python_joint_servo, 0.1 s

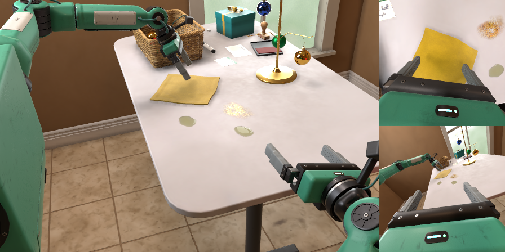R joints 42 31 -33 98 117 -59 138, 604 -48 945, 3 100 -7, 97 -4 -26, 110. L joints 111 85 -120 84 -77 56 -24, 579 644 825, 42 -15 -90, -32 -95 1, 110. Torso joints 503. Camera 282 -520 1373, 20 81 -55, 96 -28 -7
right.servo_j([0.725, 0.540, -0.576, 1.713, 2.036, -1.021, 2.415])
right.gripper.move(0.110)
left.servo_j([1.934, 1.479, -2.097, 1.474, -1.336, 0.984, -0.416])
left.gripper.move(0.110)
torso.move(0.503)

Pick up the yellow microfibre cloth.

left.servo_j([1.909, 1.468, -2.105, 1.472, -1.342, 0.954, -0.402])
